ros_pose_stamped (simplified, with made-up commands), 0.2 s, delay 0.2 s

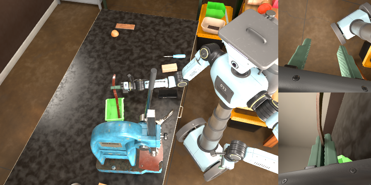R 606 -536 121, 90 -43 -1, -18 -34 -92, 3. L 335 303 287, 7 -8 -99, -71 -70 1, 51. Camera 797 441 1537, -20 -50 -84, -87 48 -8
right_pose: {position: {x: 0.6058, y: -0.5356, z: 0.1215}, orientation: {x: -0.490, y: 0.516, z: -0.657, w: 0.249}}
right_gripper: {position: 0.0032}
left_pose: {position: {x: 0.3353, y: 0.3028, z: 0.2875}, orientation: {x: 0.922, y: -0.384, z: 0.048, w: 0.025}}
left_gripper: {position: 0.0508}

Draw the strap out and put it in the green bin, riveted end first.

right_pose: {position: {x: 0.6058, y: -0.5356, z: 0.1225}, orientation: {x: -0.490, y: 0.516, z: -0.657, w: 0.249}}
right_gripper: {position: 0.0432}
left_pose: {position: {x: 0.3352, y: 0.3029, z: 0.2875}, orientation: {x: 0.922, y: -0.384, z: 0.048, w: 0.025}}
